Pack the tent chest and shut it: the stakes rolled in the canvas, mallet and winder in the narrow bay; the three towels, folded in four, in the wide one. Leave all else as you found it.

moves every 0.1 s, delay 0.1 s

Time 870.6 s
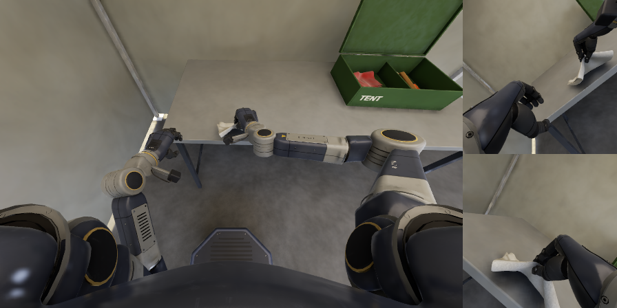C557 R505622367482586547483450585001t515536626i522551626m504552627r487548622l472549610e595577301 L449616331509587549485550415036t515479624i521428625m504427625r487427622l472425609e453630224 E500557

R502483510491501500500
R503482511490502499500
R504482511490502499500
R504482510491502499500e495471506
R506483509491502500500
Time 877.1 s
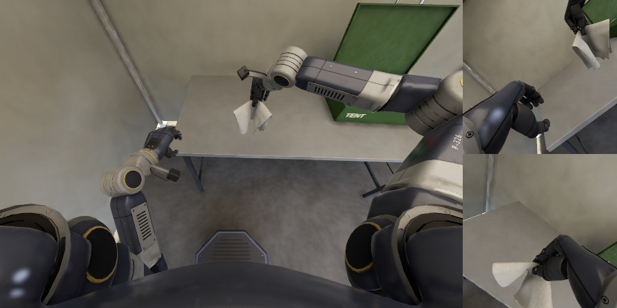C557 R520600373488599507491492599001t515536626i522551626m504552627r487548622l472549610e597546301 L449616331509587549485550415036t515479624i521428625m504427625r487427622l472425609e454630224 E500557

hold
hold
hold
R500498499
hold
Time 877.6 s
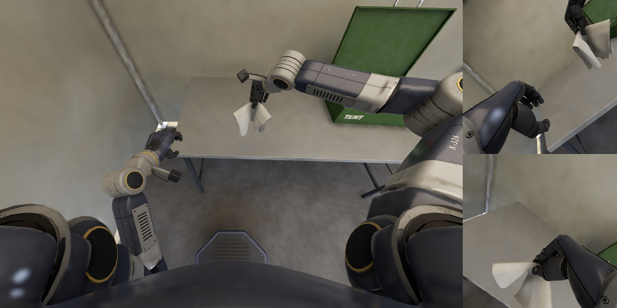C557 R520601373488599506491492599001t515536626i522551626m504552627r487548622l472549610e597547301 L449616331509587549485550415036t515479624i521428625m504427625r487427622l472425609e454630224 E500557

hold
B501498500
B503494501
B506488502
B509481502
B512475503
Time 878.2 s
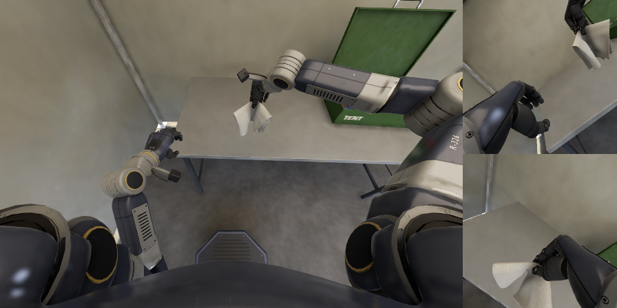C557 R521601373488599507491492599001t515536626i522551626m504552627r487548622l472549610e599547303 L449616332509587549485550415036t515479624i521428625m504427625r487427622l472425609e456630225 E500557

B515470504
B518466505
B521461505
B523456506
B524452506
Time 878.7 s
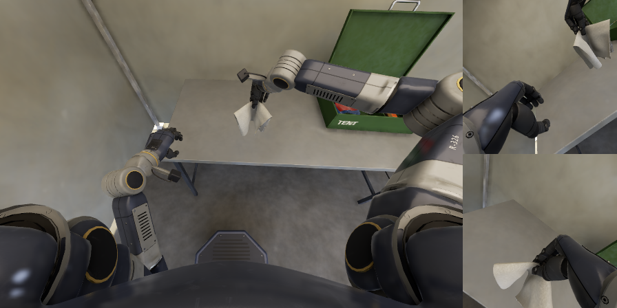C557 R521601373488599507491492599001t515536626i522551626m504552627r487548622l472549610e600547303 L449616332509587549485550415036t515479624i521428625m504427625r487427622l472425609e457630226 E500557

B526448507
B528445507
B530442508
B531440508
B532438508
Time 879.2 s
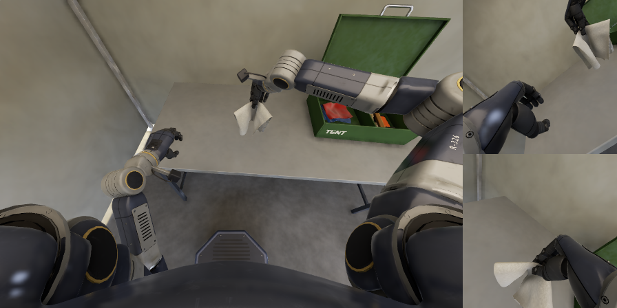C557 R521601373488599507491492599001t515536626i522551626m504552627r487548622l472549610e600547304 L449616332509587549485550415036t515479624i521428625m504427625r487427622l472425609e457630226 E500557

B533437508
B533436509
B533435509
B533435508
B532437508
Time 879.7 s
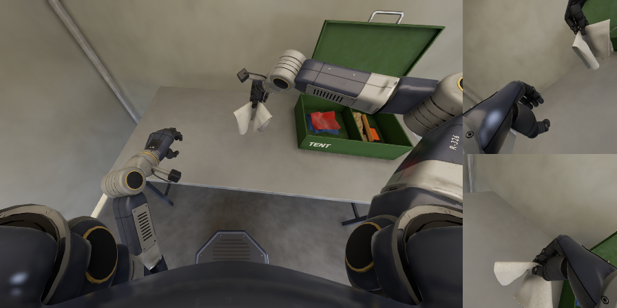C557 R520601373488599506491492599001t515536626i522551626m504552627r487548622l472549610e600547304 L449616331509587549485550415036t515479624i521428625m504427625r487427622l472425609e457630226 E500557

B532439508
B531440508
B530442508
B528445508
B526449507
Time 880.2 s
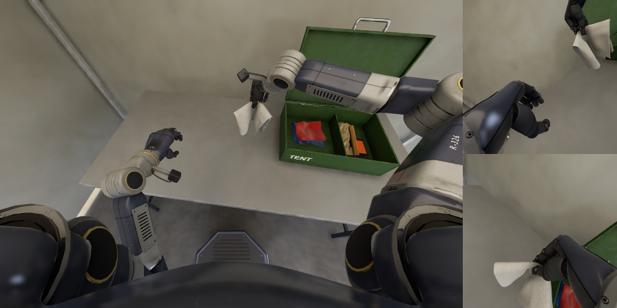C557 R520601373488599506491492599001t515536626i522551626m504552627r487548622l472549610e596547301 L449616331509587549485550415036t515479624i521428625m504427625r487427622l472425609e454630224 E500557

B524452506
B522457506
B520461505
B517466504
B514471504
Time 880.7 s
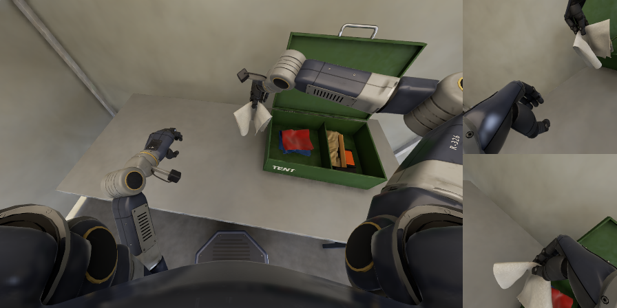C557 R520601373488599506491492599001t515536626i522551626m504552627r487548622l472549610e598547302 L449616331508587549485550415036t515479624i521428625m504427625r487427622l472425609e455630224 E500557

B512477503
B509483502
B506488502
hold
hold
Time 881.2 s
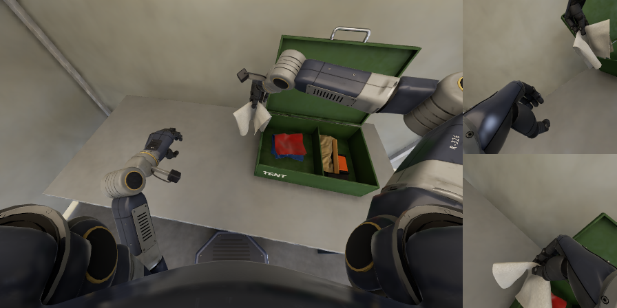C557 R520601373488599506491492599001t515536626i522551626m504552627r487548622l472549610e596547301 L448616331508587549485550414036t515479624i521428625m504427625r487427622l472425609e453630224 E500557

hold
hold
hold
R501500500
hold
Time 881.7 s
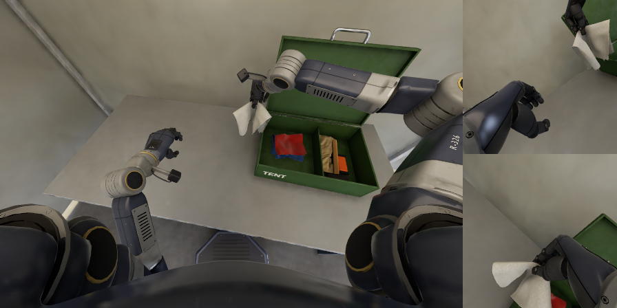C557 R521601373488599507491492599001t515536626i522551626m504552627r487548622l472549610e597547302 L449616331509587549485550415036t515479624i521428625m504427625r487427622l472425609e454630224 E500557

hold
hold
hold
hold
hold
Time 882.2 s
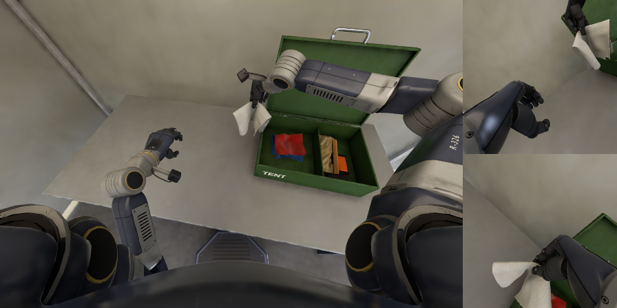C557 R520601373488599507491492599001t515536626i522551626m504552627r487548622l472549610e597547301 L449616331509587549485550415036t515479624i521428625m504427625r487427622l472425609e454630224 E500557

hold
hold
hold
hold
hold
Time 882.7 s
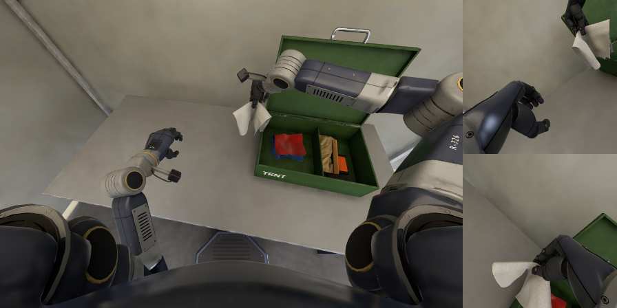C557 R520601373488599506491492599001t515536626i522551626m504552627r487548622l472549610e597547301 L449616331509587549485550415036t515479624i521428625m504427625r487427622l472425609e454630224 E500557

hold
hold
hold
hold
hold
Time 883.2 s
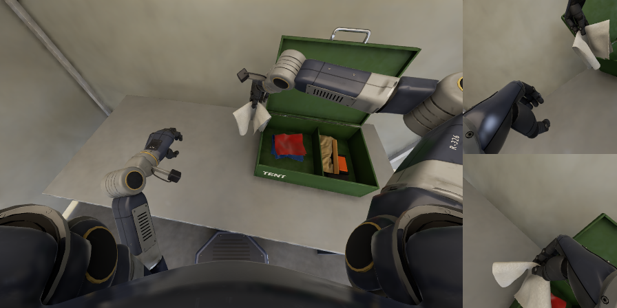C557 R520601373488599506491492599001t515536626i522551626m504552627r487548622l472549610e597547301 L449616331509587549485550415036t515479624i521428625m504427625r487427622l472425609e454630224 E500557

hold
hold
hold
hold
hold
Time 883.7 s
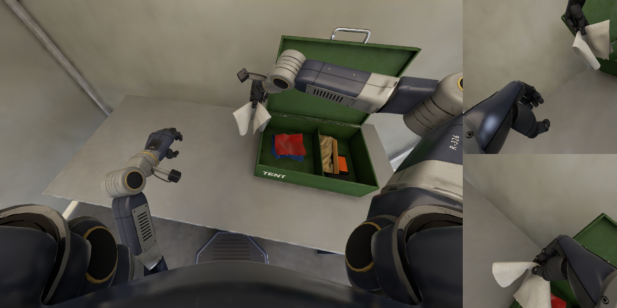C557 R520601373488599506491492599001t515536626i522551626m504552627r487548622l472549610e597547301 L449616331509587549485550415036t515479624i521428625m504427625r487427622l472425609e454630224 E500557

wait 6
R507499497500501501500
R515500494
R521500492499502502500
R524499491499502502500
R527500490499502502500e518500482
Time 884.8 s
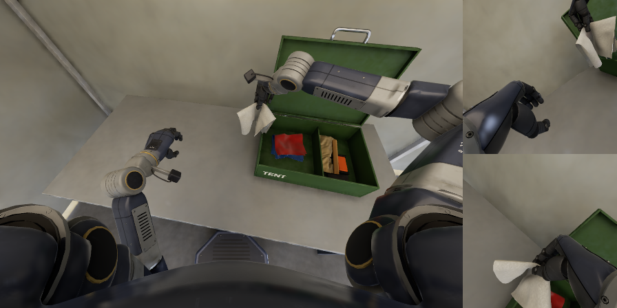C557 R527601371486599506494493600001t515536626i522551626m504552627r487548622l472549610e603548296 L449616331509587549485550415036t515479624i521428625m504427625r487427622l472425609e454630224 E500557

R528500490499502502500e520501479
R529500490498502502500e519501478
R529501489498502502500e518503478
R529501490498502501500e516504479
R528500490499502501500e514502479
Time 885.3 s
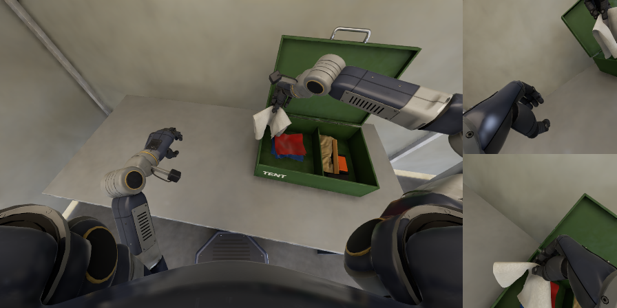C557 R541601366482598504498495600001t515536626i522551626m504551627r487548622l472549610e612549286 L449616331509587549485550415036t515479624i521428625m504427625r487427622l472425609e454630224 E500557

R526501491498502500500e512501481
R525502492e510502483
R525505491498501500500e510504482
R526507491497501500500e510504481
R526509491e508506483
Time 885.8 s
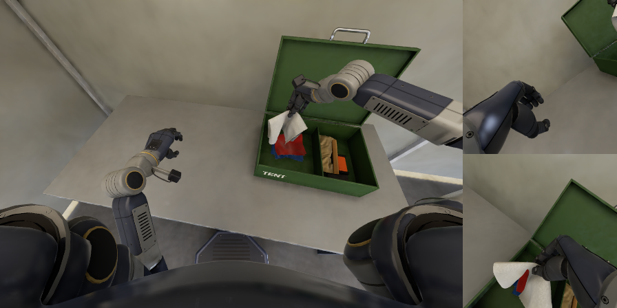C557 R556603362482598502501498600001t515536626i522551626m504551627r487548622l472549610e619550275 L449616331509587549485550415036t515479624i521428625m504427625r487427622l472425609e454630224 E500557

R525511492497501499500e507505485
R522512493497501499500
R518512494497500499500
R514512495497500500500
R509513497497500500500
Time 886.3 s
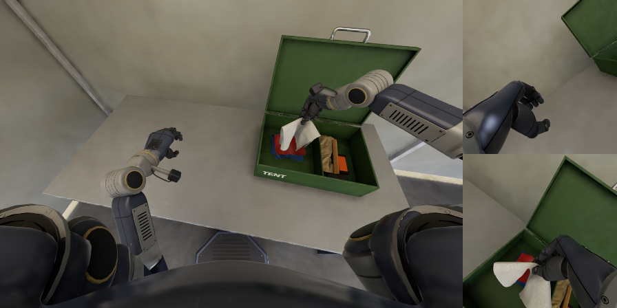C557 R570610358483598496502504600001t515536626i522551626m504551627r487548622l472549610e622554267 L449616332509587549485550415036t515479624i521428625m504427625r487427622l472425609e453630225 E500557

R505514498498500500500
R503515499498500500500
R502517499497500500500e499505504
R501518499497500500500
R501519499498501500500
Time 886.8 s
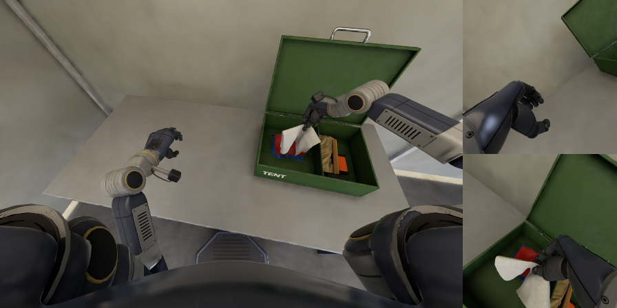C557 R573619357482598491502509600000t515536626i522551626m504551627r487548622l472549610e622558268 L449616332509587549485550415036t515479624i521428625m504427625r487427622l472425609e453630224 E500557

R501519500498501500500
R501519500497500500500
R501518500
R500516500498500501500e498507504
R499514500497500501500
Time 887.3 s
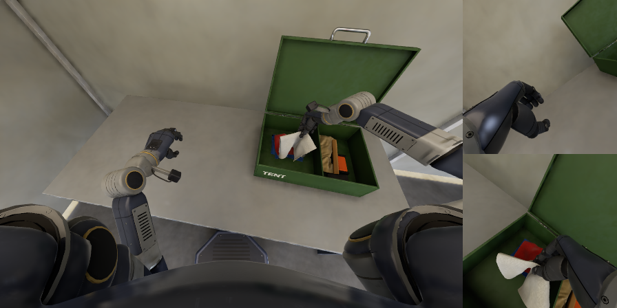C557 R574629358482597487502513599000t515536626i522551626m504551627r487548622l472549610e621563270 L449616331509587549485550415036t515479624i521428625m504427625r487427622l472425609e453630224 E500557

R500512501497500500500
R500511502498500500500
R500511504498500500500
R500511506497500500500
R501510508497500501500
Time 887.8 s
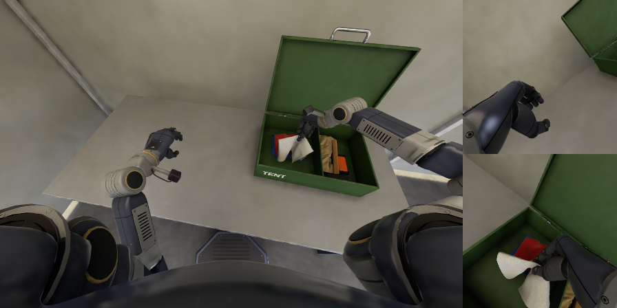C557 R574637359481596482502519598000t515536626i522551626m504551627r487548622l472549610e619567274 L449616331509587549485550415036t515479624i521428625m504427625r488427622l472425609e453630224 E500557

R501508509498500501500
R501507508498500500500
R500506507
R501504506499500500500
R500503505499500500500
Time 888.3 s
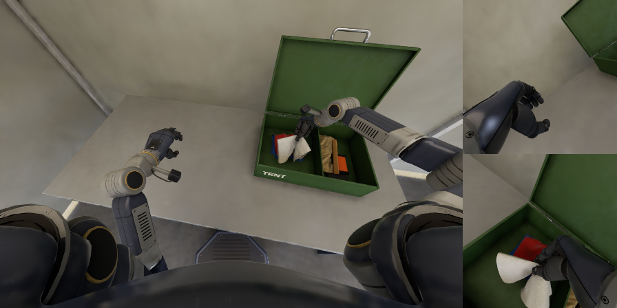C557 R575641364480595478501523597000t515536626i522551626m504551627r487548622l472549610e616570278 L449616331509587549485550415036t515479624i521428625m504427625r488427622l472425609e453630224 E500557

hold
hold
R500499499
hold
hold
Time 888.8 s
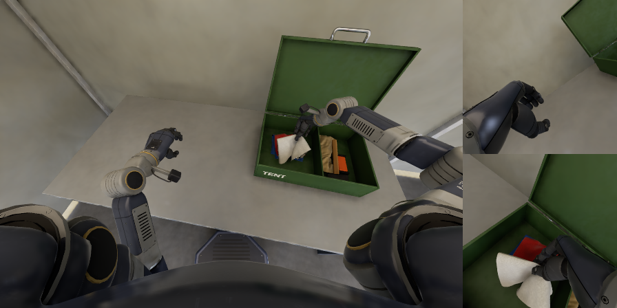C557 R575642365480595477501524597000t515536626i522551626m504551627r487548622l472549610e615571280 L449616331509587549485550415036t515479624i521428625m504427625r487427622l472425609e454630224 E500557

hold
hold
R499501502499500500500
R500504504e495499509
R500506506499500500500
R501507508
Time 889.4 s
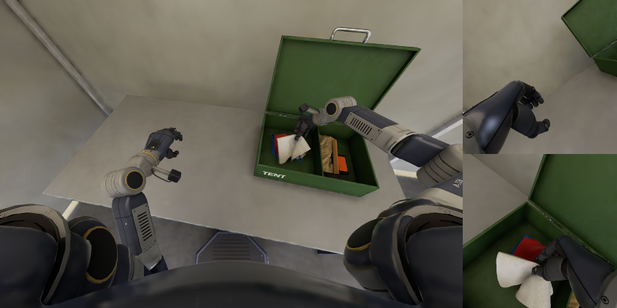C557 R576644367480595475501525597000t515536626i522551626m504551627r487548622l472549610e614571282 L449616331509587549485550415036t515479624i521428625m504427625r487427622l472425609e454630224 E500557

R501508509499500500500
R501508509
R501509510499500500500
R501509510
R501509509
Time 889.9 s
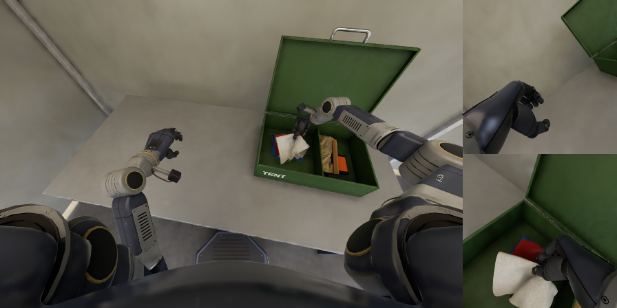C557 R576649372479594473501527596000t515536626i522551626m504551627r487548622l472549610e610574287 L449616331509587549485550415036t515479624i521428625m504427625r487427622l472425609e454630224 E500557

R501508509
R501508508
R501508507
R500507507501500500500
R501507507502500500500
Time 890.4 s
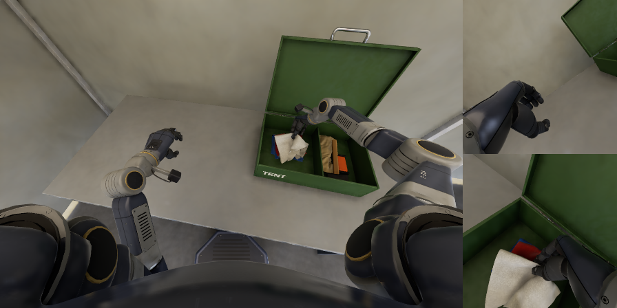C557 R577654377479594474501527596000t515536626i522551626m504551627r487548622l472549610e604578291 L449616331509587549485550415036t515479624i521428625m504427625r487427622l472425609e454630224 E500557

R501508507503500499500
R501508506503501499500
R500507505503501499500
R500506505503500499500
R500504504
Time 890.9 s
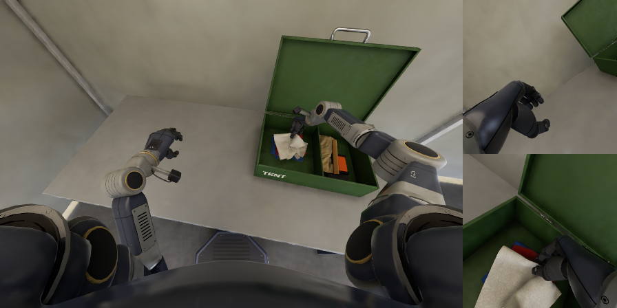C557 R578659381480596478502522597000t515536626i522551626m504551627r487548622l472549610e601582293 L449616331509587549485550415036t515479624i521428625m504427625r487427622l472425609e454630224 E500557

R500503503502500500500
hold
hold
hold
R500499499
hold
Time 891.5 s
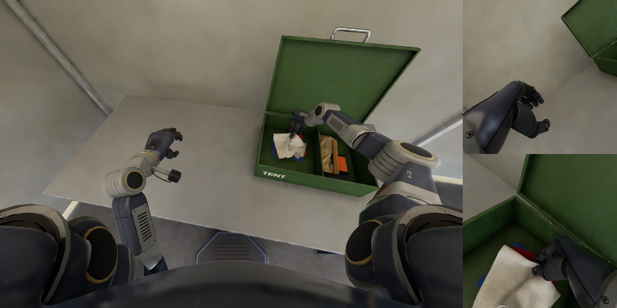C557 R578660383480596480502521598000t515536626i522551626m504551627r487548622l472549610e601582293 L449616331509587549485550415036t515479624i521428625m504427625r487427622l472425609e454630224 E500557

R499498498
R498495495
R498491492e508492496
R498488490
R498486489 L500499499
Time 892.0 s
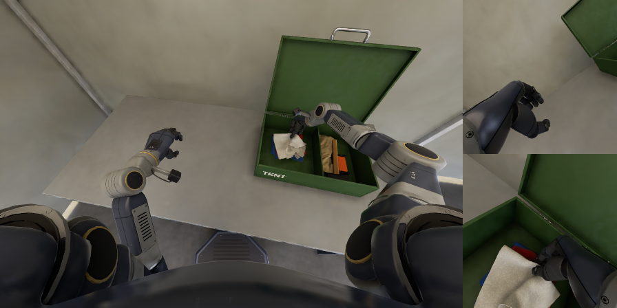C557 R578658381480596480502521598000t515536626i522551626m504551627r487548622l472549610e604580291 L449616331509587549485550415036t515479624i521428625m504427625r487427622l472425609e454630224 E500557

R497485488
R497483488501500500500 L500500499500501499500
R497483488 L500500499
R497482488501500500500
R497482488501500500500e510487491 L500500499499500500500
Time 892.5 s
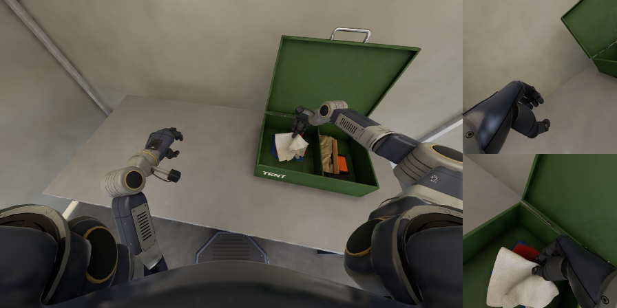C557 R577649375480596482502519598000t515536626i522551626m504551627r487548622l472549610e611575285 L449616331510587549485550415036t515479624i521428625m504427625r487427622l472425609e453630224 E500557

R497481487502500499500 L500500499499500499500
R497479486503499499500 L501500499499501499500
R496477486503499500500
R496476486504500500500 L501499499500501499500
R496476487504500499500
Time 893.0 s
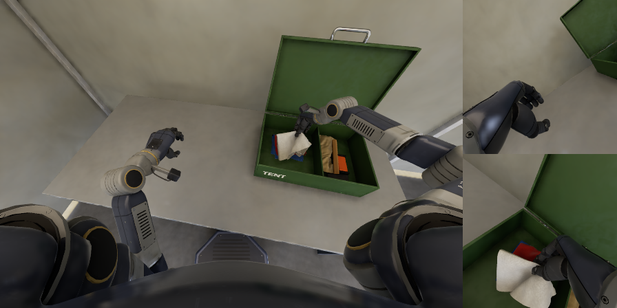C557 R575638368481597486502514599000t515536626i522551626m504551627r487548622l472549610e617568277 L450616331511587547485549414036t515479624i521428625m504427625r487427622l472425609e453631226 E500557

R497476488504500499500e508484488 L500500500499501499500
R496475490504500500500 L501500500499501498500
R495474492504500500500 L501500499499501498500
R492472494504499500500 L501500499
R489469495504499500500 L501500500499501499500
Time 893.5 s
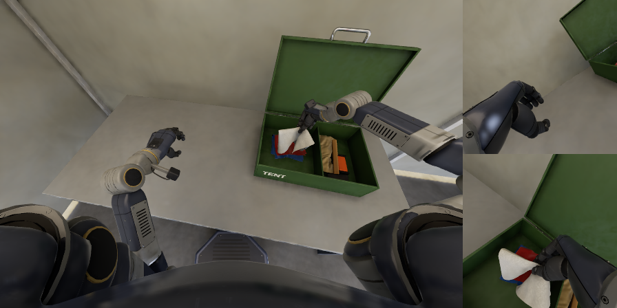C557 R574625364482598495502506600000t515536626i522551626m504551627r487548622l472549610e621561271 L451616332514588546484548414036t515479624i521428625m504427625r487427622l472425609e452631227 E500557

R486469496504499500500e501484497 L502500499499501498500r500499500
R484470496504499500500e501483498 L502500499499501498500
R482473496504499500500e499486501 L502500499499501498500
R481477496504499500500e498490503 L502499500499502498500
R480482496504499501500e498492503 L502499500498502498500t500501500i500499500l500499500
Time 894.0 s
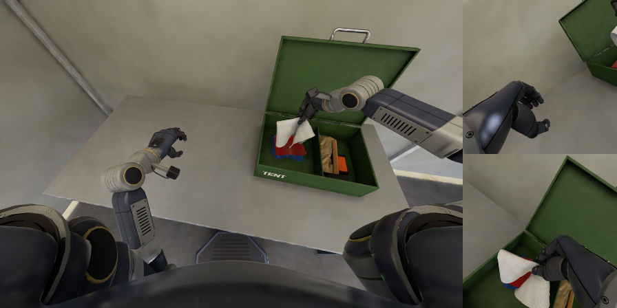C557 R566610362482598502500498600000t515536626i522551626m504551627r487548622l472549610e621553271 L453616332518588544484546413036t515479624i521428625m504427625r487426622l472425609e451632229 E500557

R479487496504499501500 L502500500498502498500
R476491495503498501500 L504500500498502497500
R473492495503498502500 L504500499498502497500
R470493495503498503500 L505500500498502497500m500499500
R467494495502497504500e494501513 L505500500498502497500
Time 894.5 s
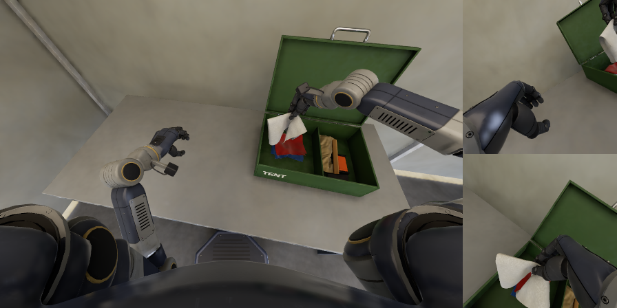C557 R555604361480598508498492600000t515536626i522551626m504551627r487548622l472549610e620552273 L455616332523589540483544412038t515480624i521427625m504427625r487426622l472424609e450632232 E500557

R466495495502497504500e493500514 L505500500497503496500t500501500r500499500
R466496495503497504500 L505500500497503496500
R467498494503498504500 L505499500497502496500i500499500l500499500
R469499493503498503500 L506499500497502496500
R470500492503498503500e492506514 L506500500497503496500m500499500
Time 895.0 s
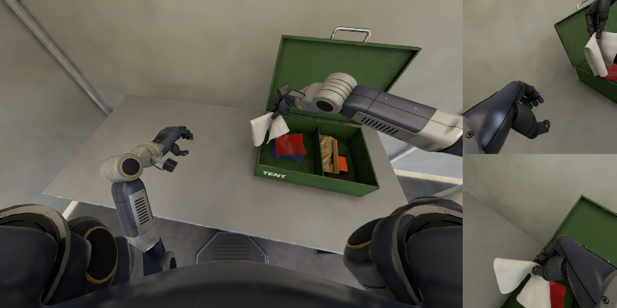C557 R537602358473596511494487599000t515536626i522551626m504551627r487548622l472549610e617554280 L458616333531589534482541410039t515480624i521426625m504426625r487425622l472424609e448633236 E500557

R469501491503499503500 L506500500498503496500
R468504490503499503500 L506500500497503496500t500501500r500499500
R468506490503499503500 L506500501497503496500
R470507490503499503500e486517516 L506500501497502496500i500499500l500499500
R472507490503499503500e488514514 L506500500497502496500
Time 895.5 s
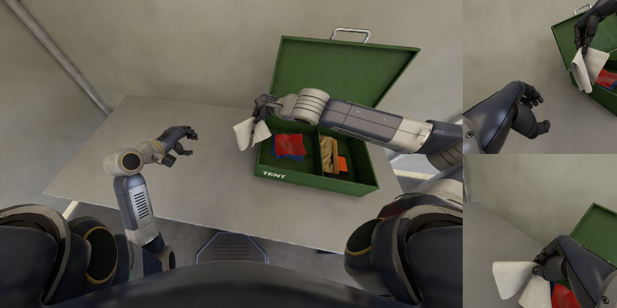C557 R518604354467593516492481598000t515536626i522551626m504551627r487548622l472549610e610562290 L463617333540588527480537409040t515481624i521426625m504425625r487425622l472423609e446633240 E500557

R475508490503499503500 L506500500497502496500
R479509490503499502500 L506500500497502496500
R483510491502499502500 L505500500497502496500t500501500m500499500
R487511493502499502500 L505500500498502496500
R490514494502499502500 L505499500498502497500
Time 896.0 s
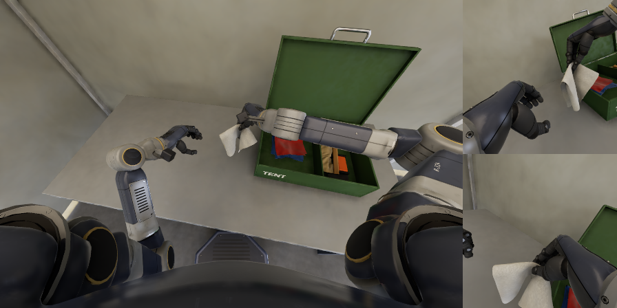C557 R506609349462590520492476597000t515536626i522551626m504551627r487548622l472549610e604571294 L466617334547586520479533408041t515481624i521425625m504425625r487424622l472422609e445633243 E500557

R490517493502499502500e496518499 L505500500498502497500
R491519493502499502500e495519498 L505500500498502497500i500499500r500499500l500499500
R492521494502499501500e495522496 L505500500497502496500
R492523494502499501500e495523495 L504500500497501497500
R493523495502499502500e494521494 L504500500498501497500
